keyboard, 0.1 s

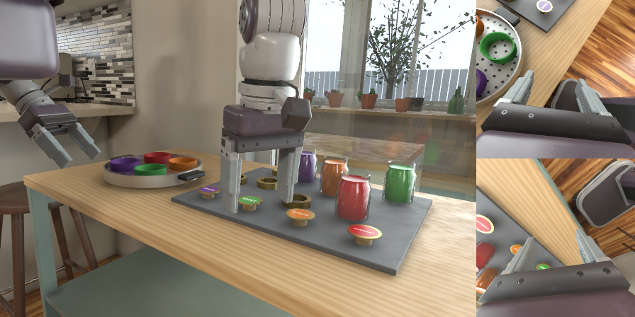R 30 144 415, -3 99 11, -90 2 -44, 75. L -331 146 657, 66 73 -16, -22 -1 -98, 79. Base. Camera 245, 0 22 98, 100 -2 0

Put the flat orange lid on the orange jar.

R> d9 f4 w3 k5 q8 l4 x3
